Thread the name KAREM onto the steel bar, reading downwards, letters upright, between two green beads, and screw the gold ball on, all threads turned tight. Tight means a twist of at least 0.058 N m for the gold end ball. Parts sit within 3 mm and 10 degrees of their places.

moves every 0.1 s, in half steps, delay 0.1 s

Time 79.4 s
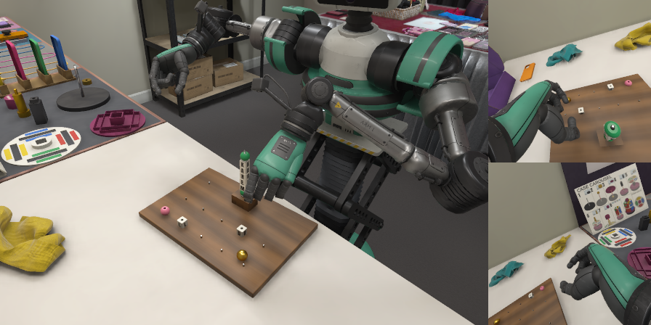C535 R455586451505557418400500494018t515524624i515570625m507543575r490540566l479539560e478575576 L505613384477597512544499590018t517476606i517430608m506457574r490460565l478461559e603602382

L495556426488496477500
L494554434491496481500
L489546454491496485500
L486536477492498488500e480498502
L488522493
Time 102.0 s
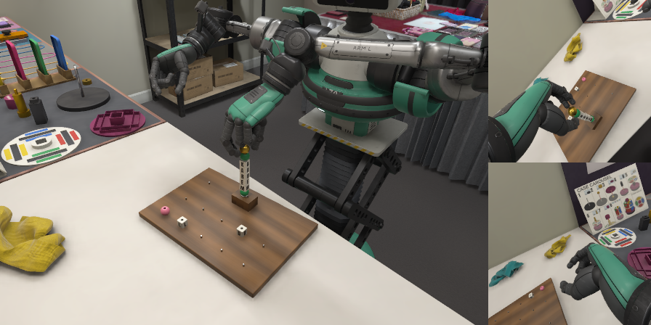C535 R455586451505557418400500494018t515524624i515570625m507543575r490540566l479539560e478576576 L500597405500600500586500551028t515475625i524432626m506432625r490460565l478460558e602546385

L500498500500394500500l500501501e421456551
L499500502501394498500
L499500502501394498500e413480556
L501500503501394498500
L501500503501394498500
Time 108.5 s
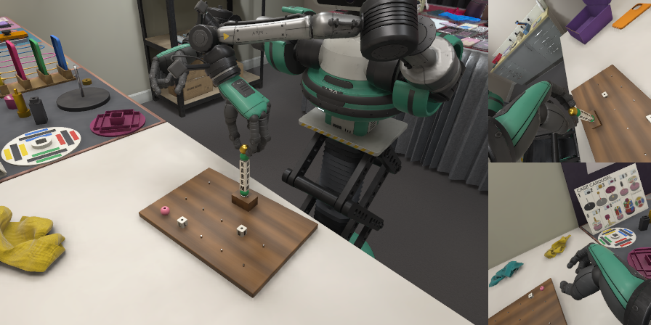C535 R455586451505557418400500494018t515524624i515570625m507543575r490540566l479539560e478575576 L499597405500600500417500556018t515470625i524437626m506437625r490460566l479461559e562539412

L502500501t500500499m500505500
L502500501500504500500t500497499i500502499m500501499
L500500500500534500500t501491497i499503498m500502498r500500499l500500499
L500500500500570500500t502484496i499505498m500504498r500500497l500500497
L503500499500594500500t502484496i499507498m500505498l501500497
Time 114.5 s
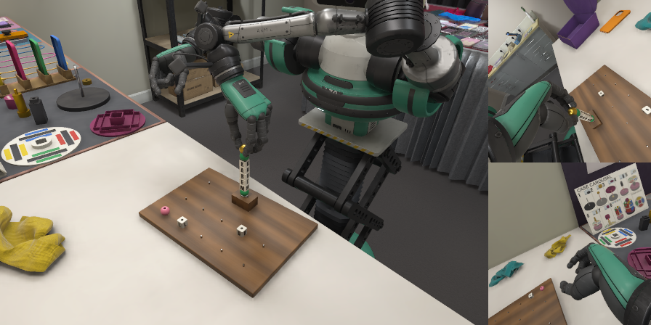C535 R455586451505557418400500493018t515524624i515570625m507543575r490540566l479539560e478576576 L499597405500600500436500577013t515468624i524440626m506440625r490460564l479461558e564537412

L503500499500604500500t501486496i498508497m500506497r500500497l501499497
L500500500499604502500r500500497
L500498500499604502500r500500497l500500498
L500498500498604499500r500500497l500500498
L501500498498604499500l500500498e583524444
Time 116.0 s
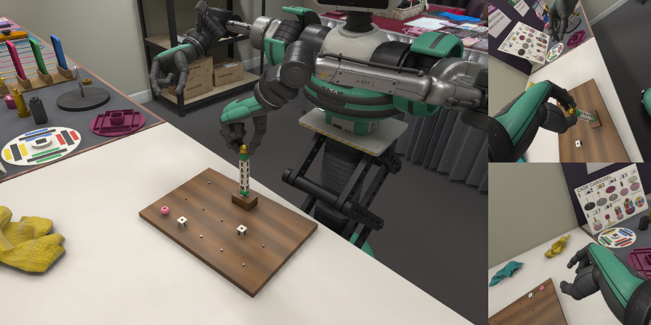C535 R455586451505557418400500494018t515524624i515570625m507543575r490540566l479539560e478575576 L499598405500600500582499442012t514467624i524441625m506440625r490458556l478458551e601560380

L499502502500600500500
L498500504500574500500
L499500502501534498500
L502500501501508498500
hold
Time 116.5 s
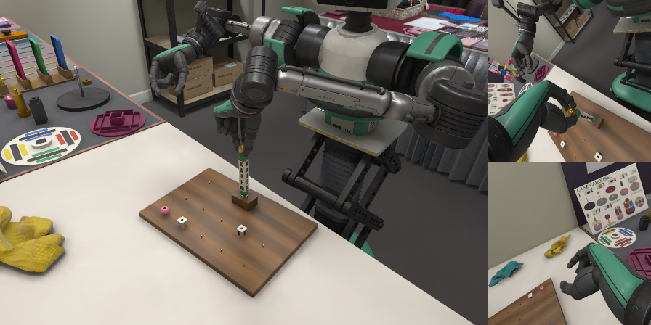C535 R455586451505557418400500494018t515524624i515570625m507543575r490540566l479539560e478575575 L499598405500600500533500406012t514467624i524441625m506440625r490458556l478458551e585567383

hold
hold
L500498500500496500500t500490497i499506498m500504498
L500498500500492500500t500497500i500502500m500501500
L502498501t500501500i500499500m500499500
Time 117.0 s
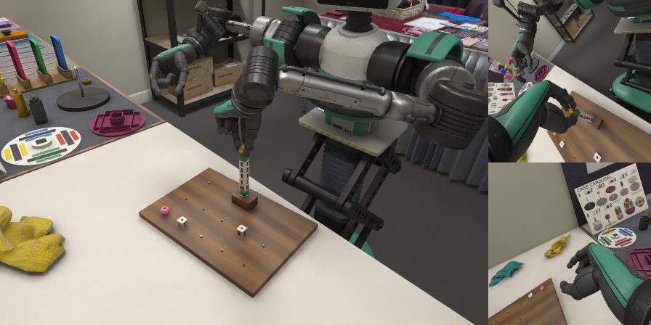C535 R455586451505557418400500494018t515524624i515570625m507543575r490540566l479539560e478575576 L499598405500600500535500406012t514468624i524440625m506440625r490458556l478458551e585567383

L502498501500492500500t500501500i500499500m500499500e510490498
L500498500500462500500t500502500i499498500m500498500e537484490
L501498498500426500500t500502500i500498500m500498500
L503500499500404500500t501505500i500493500m500494500r500501502l500501501
L504500502499398502500t501505500r500501504l500502504
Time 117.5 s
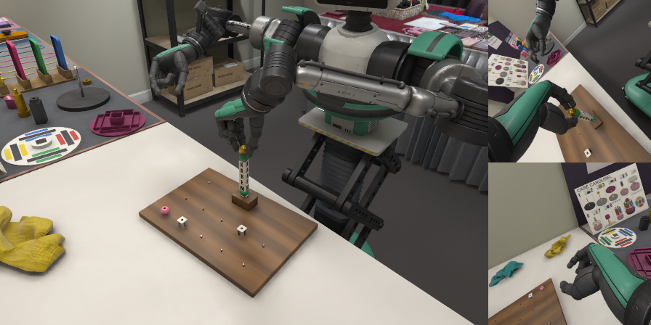C535 R455586451505557418400500493018t515524624i515570625m507543575r490540566l479539560e478575576 L499598405501600500568499427019t514471624i524437626m506437625r490458556l478458551e593564381

L502498501501398503500t501503500l500501503e560452502
L499498502502400501500r500501506l501501505
L499498502502400501500
L499498502500400500500r500501505l500500503
L502498501500398500500r500500502l500500502
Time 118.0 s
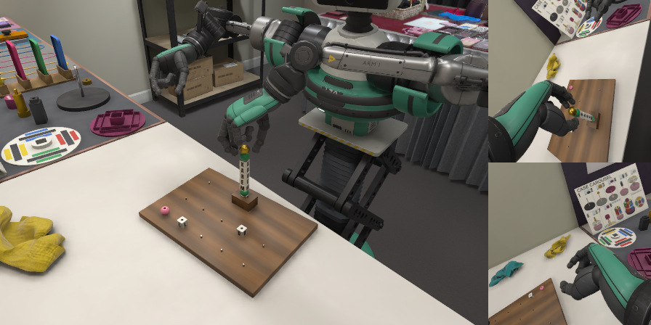C535 R455586451505557418400500494018t515524624i515570625m507543575r490540566l479539560e478576576 L500598405500600500599500511028t515475624i524432626m506432625r490460564l478460557e605553381

L499498502500396500500r500500502e453442534
L499498502500396500500
L499500502500394500500l501500501e425454548
L500502500501394498500
L500498500501394498500e413476556
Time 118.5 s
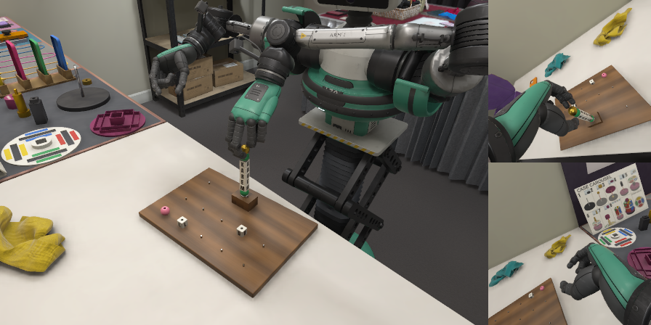C535 R455586451505557418400500494018t515524624i515570625m507543575r490540566l479539560e478575576 L500597405499600500549500587028t515475624i524432626m506432625r490460566l479460559e593539391

L499498502501394498500
L501500503501396498500
L500502504502396496500e421514551
L501502503502396496500t500498500i500503500m500502500e430508557
L499500502501398498500t500495500i500507500m500505500e439508556
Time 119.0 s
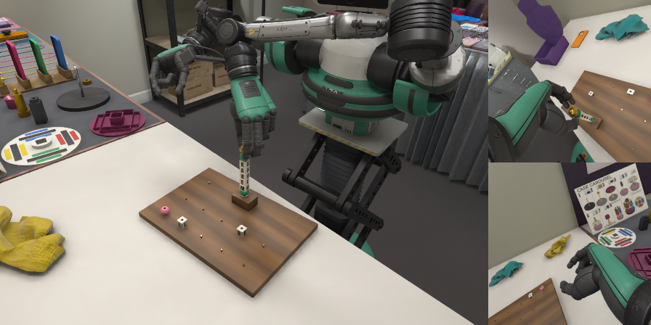C535 R455586451505557418400500494018t515524624i515570625m507543575r490540566l479539560e478575576 L500597405499600500455500590028t515475624i524432626m506432625r490460566l479460559e572537404

L499498502500406500500m500505500e448516545
L501500503500438500500t500495500i500507499m500505500
L500500500501474498500t500496500i500507500m500505500
Lt500498500i500502500m500505500
L502500501500504500500t500501500m500506500
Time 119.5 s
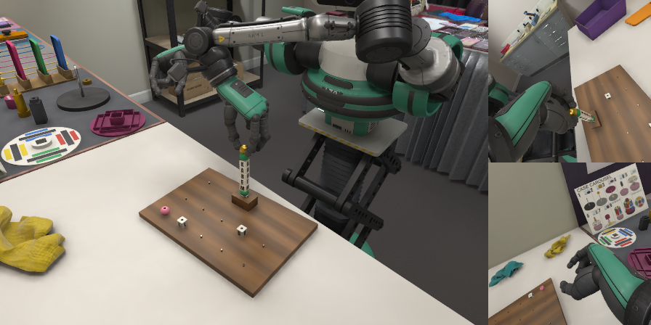C535 R455586451505557418400500494018t515524624i515570625m507543575r490540566l479539560e478576576 L499597405500600500414500551015t515470625i525440626m506439626r490460566l479460559e561541413

L502500501500534500500t501494499i499504499m500501499
L500500500500570500500t501489497i499507498m500502498r500500497l500500498
L500500500499592502500t501487496m500502498
L503500499499600502500t500487496i498507497m500504498r500500497l501500497e563466466
L503498499500600500500i498508497m500505498r500500497
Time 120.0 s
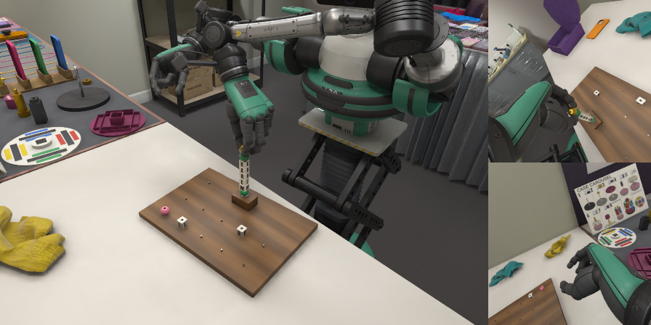C535 R455586451505557418400500493018t515524624i515570625m507543575r490540566l479539560e478576576 L499597405500600500451500587012t515468624i525441626m506441625r490460564l479460557e567537409

L500498500500594500500t501487496r500500497l501500498e567482461
L499498502500562500500r500500497l500500498
L502498501500524500500r500500497l500500498
L500498500500504500500t500487496i498509497l500500498
Lr500499497l500499498
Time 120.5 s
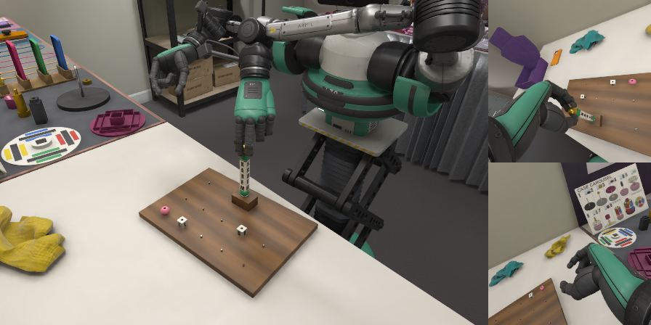C535 R455586451505557418400500493018t515524624i515570625m507543575r490540566l479539560e478576576 L500597405500600500506500600012t516468624i524441626m506441625r490460559l479460554e580532402

hold
hold
Lr500499499l500499499
hold
L502498501
Lr499499499
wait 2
L500498500500534500500
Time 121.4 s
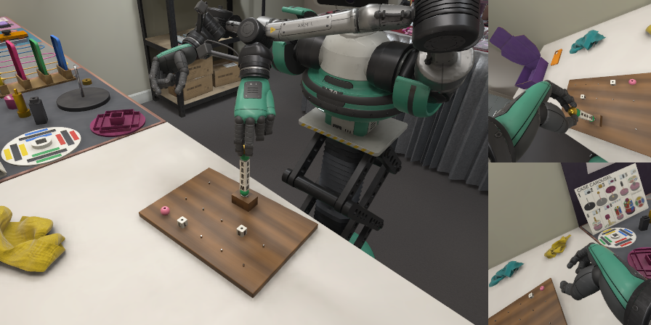C535 R455586451505557418400500494018t515524624i515570625m507543575r490540566l479539560e478576576 L500597405500600500505500600012t515468624i524441626m506441625r490458556l478458551e580532402

L500498500500570500500
L503498499500586500500e572512455
L503498499500590500500
L501498498499590502500
L500498500499580502500e560534461
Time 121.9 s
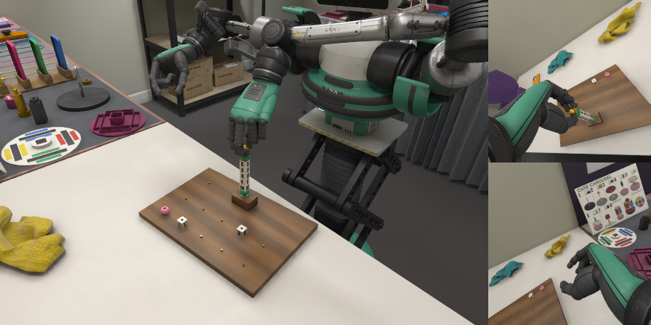C535 R455586451505557418400500493018t515524624i515570625m507543575r490540566l479539560e478576576 L500597405501600500559500581012t515468624i524441626m506441625r490458556l478458551e593535393

L500498500499550502500
hold
Lt498487496r500499500
hold
hold
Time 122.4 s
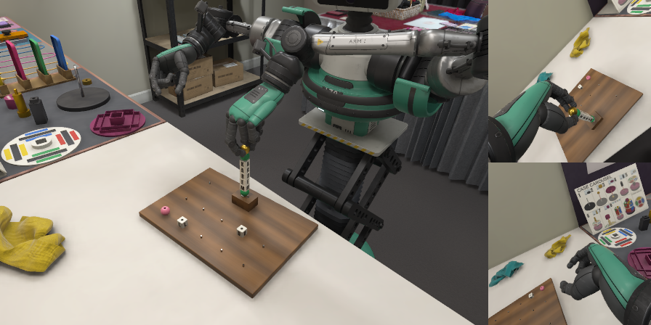C535 R455586451505557418400500494018t515524624i515570625m507543575r490540566l479539560e478576576 L500597405500600500585501553012t516468624i524441626m506441625r490458556l478458551e601540388

hold
L502498501501534498500
L502498501501570498500
L501498498500586500500e530550471
L502498496499590502500
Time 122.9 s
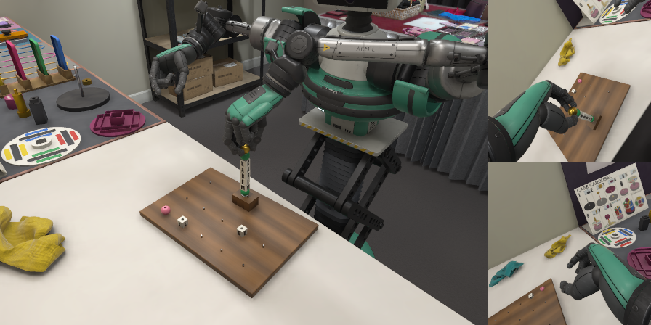C535 R455586451505557418400500493018t515524624i515570625m507543575r490540566l479539560e478576576 L500598405501600500597499523012t516468624i524441626m506441625r490457556l478458551e604545385

L501500498500590500500t496487496
L498498499502582501500e487544486
L498498499502550501500
L500498500499520502500t500491498i498508498m500499500
hold
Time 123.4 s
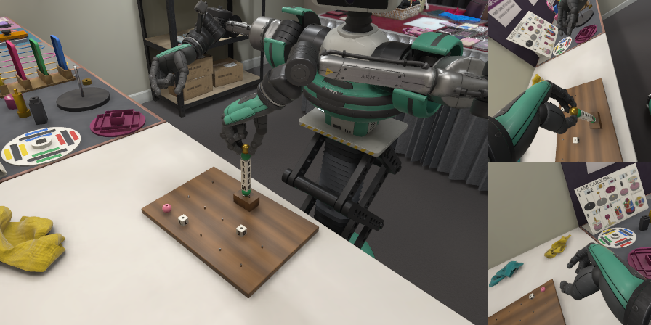C535 R455586451505557418400500494018t515524624i515570625m507543575r490540566l479539560e478576576 L499598405500600501592500462011t513468624i524440626m506444624r490457556l478458551e604556381

Lt500489497i498510497
Lt500488496i499511496m500501499
R501502498 Lm500504498
R505518489503496499500
R512536477506492501500
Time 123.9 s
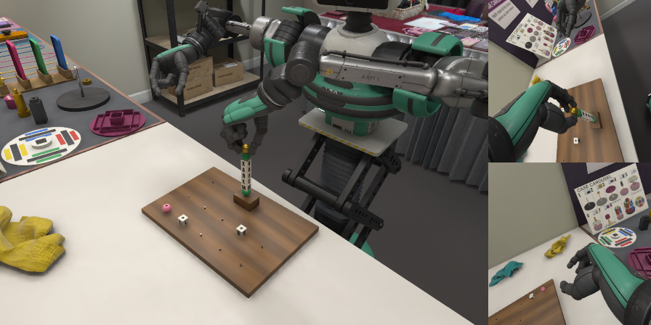C535 R455586451506557418400500493018t515524624i515570625m507543575r490540566l479539560e478576575 L499598405500600500592500461011t514468624i525440626m506444623r490457556l478458551e604556380

R517554466508488501500 Lm500501500
R520564459510484502500
R522572455510482502500
R522576453512482503500
R525578452512482503500e469488445 Le500498500
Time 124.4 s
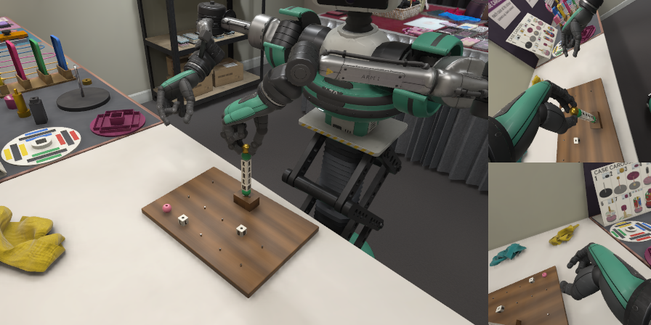C535 R460603441516564425402500480018t515524624i515570625m507543575r490540566l479539560e473571568 L499598405500600500592500461011t514469624i525440626m506444624r490457556l478458551e604556380

R525576452510482502500 Lt501487497
R523574451510482502500
R522572453509484504500
R519562460507486503500
R514550471507488503500
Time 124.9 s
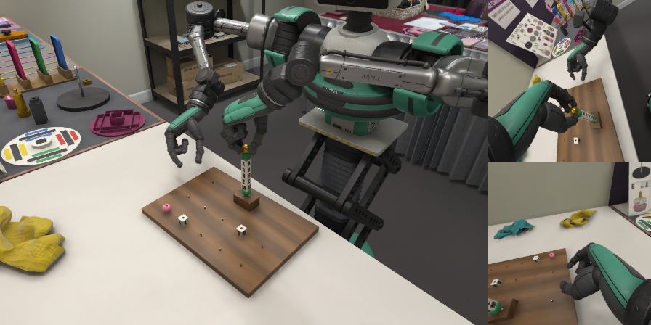C535 R467624428525572435407500464018t515524624i515570625m507543575r490540566l479539560e465568551 L499597405500600500592500461011t514468625i525440626m506444624r490457556l478458551e604556381

R508538482506492502500e491512470 L501500503
R504530491504494502500e495514482
R502520496e497510492
R500516500e498508499
R500510500
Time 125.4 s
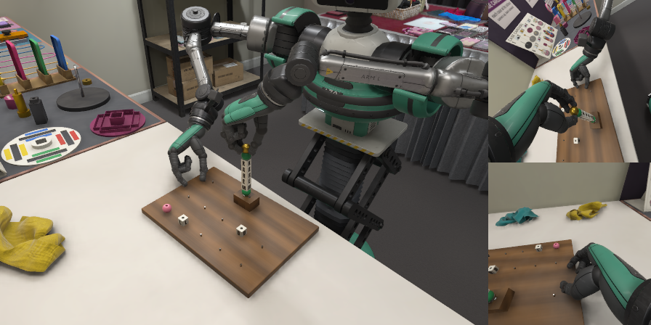C535 R469632425528574439409500458018t515524624i515570625m507543575r490540566l479539560e463571544 L499597405500600500592500461011t514468625i525440626m506444624r490457556l478458551e604556380

R502510501
R503510499
Rt498500501
Rt499501500i500496499m499500499
Rt499506499i500492498m500500497r500501498l500500498
Rt499507499i501491498r500500497 Lt501490497i498509497
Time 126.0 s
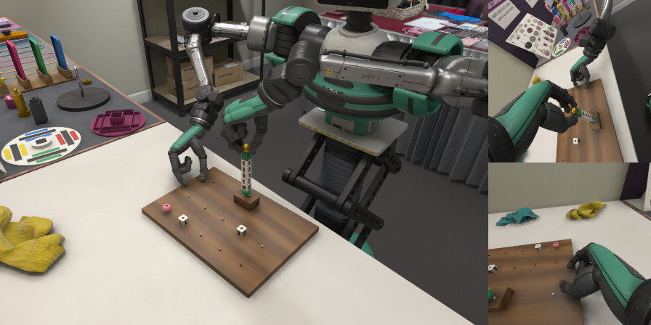C535 R469633425528574439409500458017t517525624i516569625m506543574r490540566l479539559e463572544 L500598405500600500592500461011t514468625i525440626m506444624r490457556l478458551e604556380

Ri500495499m500500497r500500497l501500497 L503500499500496500500t500497499i499503499m500501500
Rt498497501i499506502m500500502r500500502l500500501 L505500498500492500500t500501500i500499500m500499500
Rt497495501r500500502 L505500498t500501500i500499500m500498500
Rt496494501i499509502r500500502l500500502 L503500499501498498500t500502500i500498500m500497500
Rt496493501i499509501r500500501 L500500500501494498500t500502500i500498500m500497500
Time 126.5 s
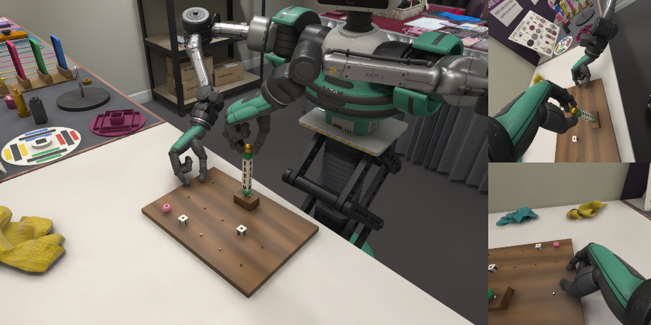C535 R469633425528574439409500458011t517528624i516564625m507543574r490540565l478539559e463572544 L501598405500600500593500464015t514470625i525438626m506442624r490457556l478458551e605556380

Rt495493501i498509501 L498498499500492500500t500505500i500494499m500494500r500501501l500501501
Rt495493501i498508501 Li499494499m500492501r500501504l500502504
Rt495492501i499508501 Ll500501503
Ri499508501 Li499499500m500496501r500501507l501501505
R498500499500500500500t495491501 Lt501500500l501501504
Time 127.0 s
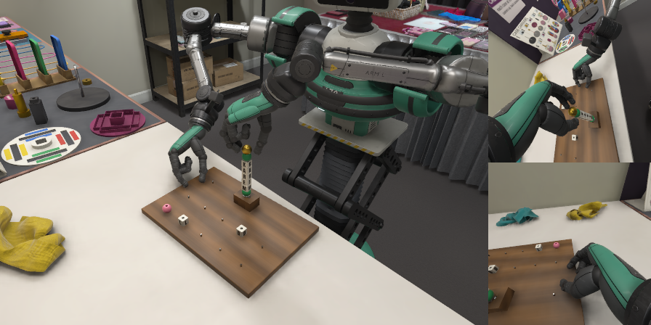C535 R469633425528574439409500458015t517527624i515570625m507543574r490540566l479539559e463572544 L501597405500600500595500468027t514475625i524431625m506433625r490459560l478460555e605555381

Rt494491501 Lr500501504l501501504
Rt494492501i499502500 Lr500500502
Ri500496500
R504504502i500495499 Lr500500501
hold
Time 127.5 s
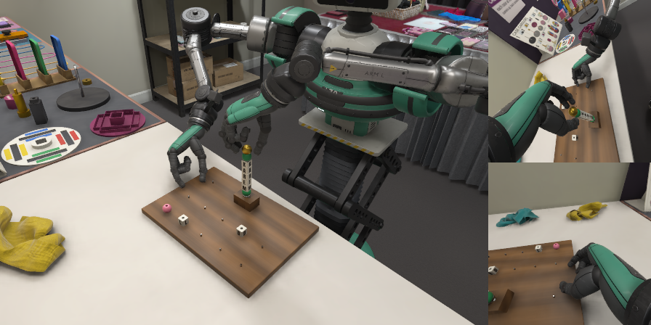C535 R469632424528574439409500458020t515523625i514573626m507543574r490540566l479539559e463572544 L500597405500600500595500468028t515475625i524432625m506432625r490459566l479461559e605555381

Rt495494500i500498500 L500500500500498500500
L500502500500496500500
Rt495494500
hold
hold
L499500502500498500500
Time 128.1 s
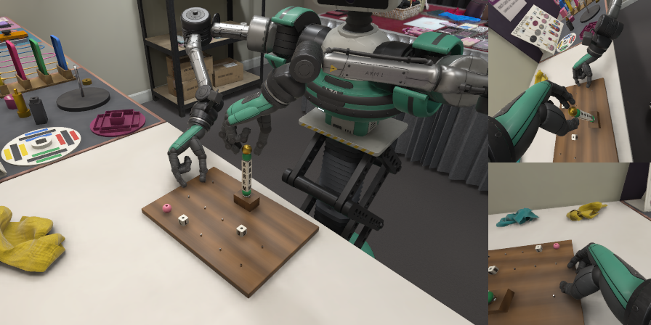C535 R469632425528574439409500458019t515523625i515571626m507543574r490540566l479539559e463572544 L500598405500600500595500469028t515475625i524432625m506432625r490460566l479461559e605555381

L499500502500496500500t500496500i500503500m500502500
Rt495495500 L500500500500496500500t500494500i500505500m500505500
Lt500494500i500506500
Lt500495500i500506500m500505500
Lt500495500i500506500m500505500
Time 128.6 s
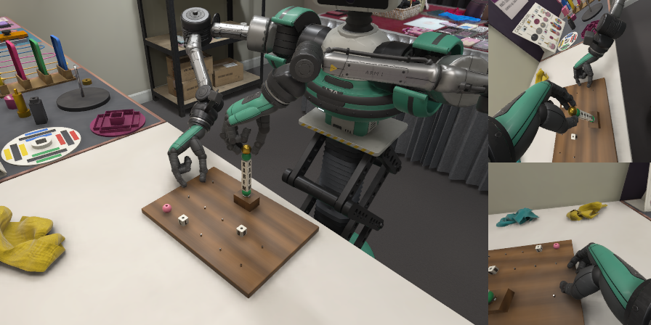C535 R469632424528574439409500458019t515524624i515571626m507543574r490540566l479539559e463572544 L500598405500600500596500472017t515469625i524437626m506437625r490460566l479461559e606554381

Lt500500499i500501500m500505500
Lt500500499m500505500
Lt501487497i499507498m500503498r500500499
Lt502478493i498511496m500506496r500500497l501500497
Lt502480494i498510497
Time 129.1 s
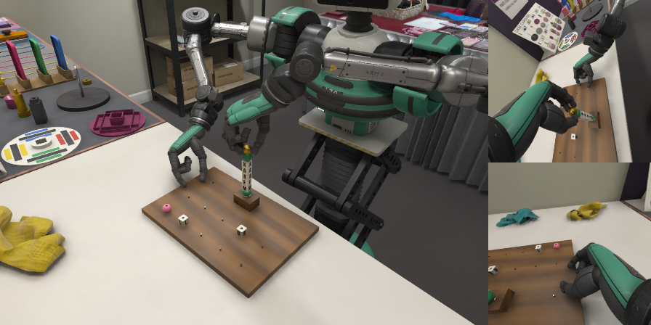C535 R469632424528574439409500458018t515524624i515571626m507543574r490540566l479539559e463572544 L500598405500600500596500472013t515468625i524439626m506441625r490460566l479461559e606554381

Lt502479493i497512496m499508496r500500497
Lt502480493r500500497l501500497
hold
Lt503480493r500500497l500500498
Rt496495500 Lr500499497l500500498
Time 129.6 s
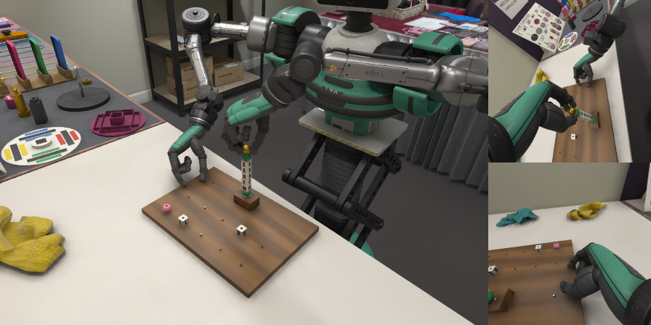C535 R469632424528574439409500458018t515524624i515571626m507543574r490540566l479539559e463572544 L500598405500600500596500472012t514467624i524439626m505441625r490460561l479461554e606554381

L500498500500506500500
L500498500500540500500t503478492i498514495m500509496r500499498l500499498
L500500500498576499500r500499498
Rt496495501 L498500499500596500500t503477491m500509496l500499499e441534501
L497500501500604500500t501475490i497516494m500510495r499499499l500499499
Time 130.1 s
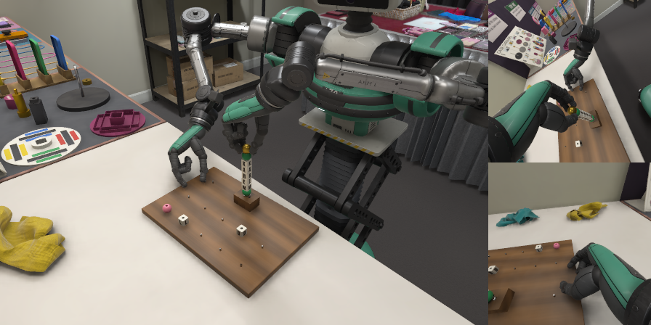C535 R469632425528574439409500458019t515523624i515571626m507543574r490540566l479539559e463572544 L501598405500600500579500439010t517466624i525439626m505442625r490458557l479460552e602559380

L499500502500606500500t499474489r499499499
L499500502498606499500t498475490l500499500
Rt496496500 L499500502498604499500r500499499l500499500e402504545
L499500502498594499500
L499498502498558499500
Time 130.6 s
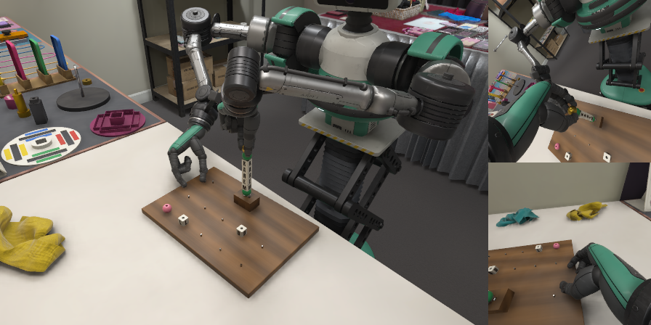C535 R469632425528574439409500458019t515523624i515571626m507543574r490540566l479539559e463572544 L500598405500600500495500400009t518465624i525440626m505442624r490457556l478459551e578564386

hold
hold
Rt495497500
L500500500500500500500t498475490m501510495
L500500500
